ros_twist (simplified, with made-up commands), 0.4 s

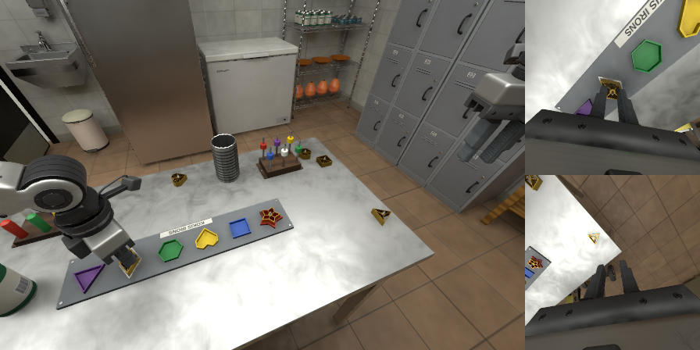R 426 -346 234, 0 0 -100, -8 -100 0, 26. L 309 291 40, 0 0 -100, -57 -82 0, 20. Base. Head 3 43. Camera 123 4 450, 73 4 -68, 5 -100 0

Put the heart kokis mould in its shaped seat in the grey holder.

right_twist: {linear: {x: 0.000, y: 0.000, z: 0.000}, angular: {x: 0.00, y: 0.00, z: 0.00}}
right_gripper: {position: 0.026}
left_twist: {linear: {x: 0.038, y: -0.003, z: 0.082}, angular: {x: 0.00, y: 0.00, z: -0.02}}
left_gripper: {position: 0.026}
cmd_vel: {linear: {x: 0.000, y: 0.000}, angular: {z: 0.000}}
head: {pan: 0.00, tilt: 0.00}
